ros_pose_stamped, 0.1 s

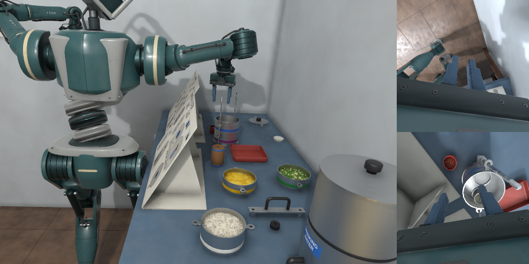R 238 -487 186, 0 1 -100, -33 -94 -1, 58. L 451 231 320, -1 0 -100, 80 -59 -1, 18. Base. Camera -994 -333 521, 93 -4 -38, -3 -100 5
right_pose: {position: {x: 0.2376, y: -0.4869, z: 0.1857}, orientation: {x: -0.986, y: 0.168, z: 0.000, w: 0.003}}
right_gripper: {position: 0.0579}
left_pose: {position: {x: 0.4515, y: 0.2314, z: 0.3196}, orientation: {x: -0.893, y: -0.450, z: 0.002, w: 0.003}}
left_gripper: {position: 0.0178}
base: {forward: 0.0000, left: 0.0000, turn_left: 0.000}

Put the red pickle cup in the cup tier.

right_pose: {position: {x: 0.2724, y: -0.4803, z: 0.1517}, orientation: {x: -0.998, y: 0.055, z: 0.000, w: 0.003}}
right_gripper: {position: 0.0609}
left_pose: {position: {x: 0.4512, y: 0.2316, z: 0.3199}, orientation: {x: -0.893, y: -0.450, z: 0.002, w: 0.003}}
base: {forward: -0.0002, left: 0.0001, turn_left: 0.000}
